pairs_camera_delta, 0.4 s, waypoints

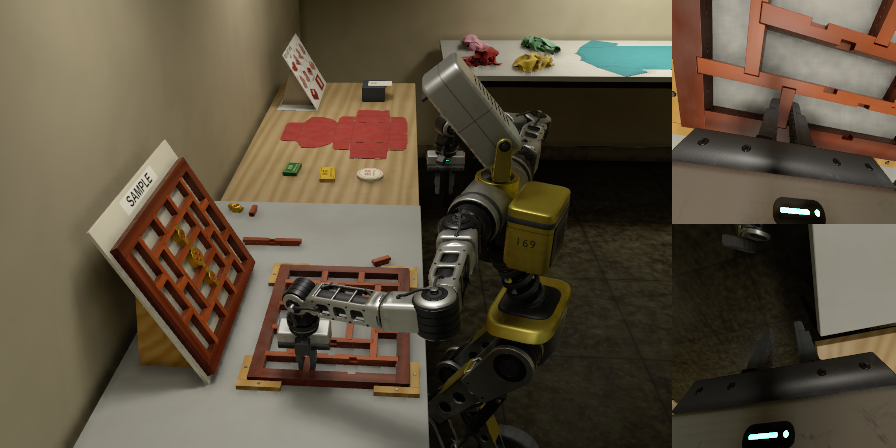R 333 -106 2132, 3 88 47, -100 -2 9, 29. L -64 311 1540, 3 78 62, 100 3 -9, 15. Base. Camera 1028, -2 -88 -48

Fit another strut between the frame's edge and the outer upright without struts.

L: position x=+0 y=+2 z=+1 rotation rx=+0.3 ry=+0.1 rz=-0.3 grip=+14 | base forward=+0 left=+0 turn_left=+0.0
